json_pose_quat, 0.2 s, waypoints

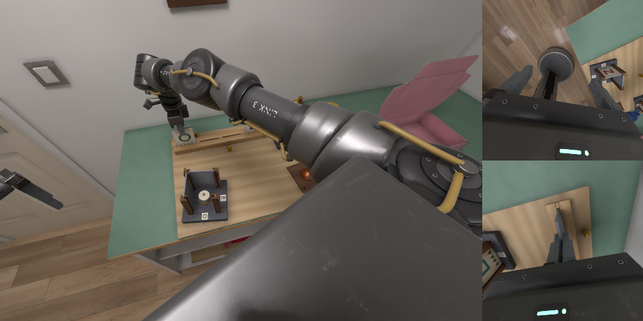R 695 -177 110, 0 -1 -100, 93 -37 0, 4. L 375 185 361, -1 0 -100, 46 -89 0, 110. Base. Head -36 53. Camera 110 -43 659, 48 -35 -80, -59 -81 0
{"right": {"position": [0.695, -0.177, 0.110], "rotation": [0.003, 0.827, 0.563, 0.000], "gripper": 0.004}, "left": {"position": [0.375, 0.185, 0.361], "rotation": [0.001, -0.972, -0.237, 0.002], "gripper": 0.110}, "base": [0.000, 0.000, 0.000], "head": [-0.630, 0.933]}

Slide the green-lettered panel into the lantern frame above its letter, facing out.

{"right": {"position": [0.695, -0.177, 0.114], "gripper": 0.000}}
